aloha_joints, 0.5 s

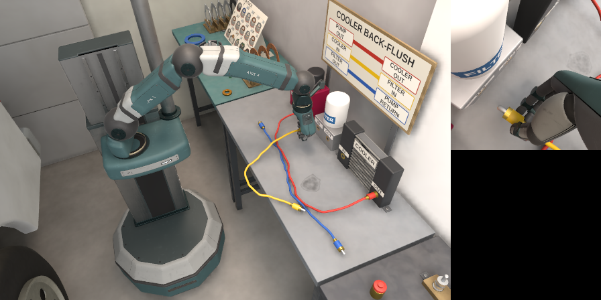R joints -73 46 69 62 75, 210 607 829, -59 6 -81, 81 0 -59, 11, tips 16 33 125, 21 60 126, 4 57 126. Torso joints 482. Base. Camera 1035 119 1696, -69 16 -71, 32 94 -10
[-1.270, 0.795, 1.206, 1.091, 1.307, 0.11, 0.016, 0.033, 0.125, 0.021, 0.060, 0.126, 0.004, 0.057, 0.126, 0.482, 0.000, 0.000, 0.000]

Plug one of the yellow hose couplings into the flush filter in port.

[-1.273, 0.877, 1.106, 1.158, 1.392, 0.00, 0.017, 0.048, 0.120, 0.020, 0.051, 0.122, 0.004, 0.050, 0.122, 0.482, 0.000, 0.000, 0.000]
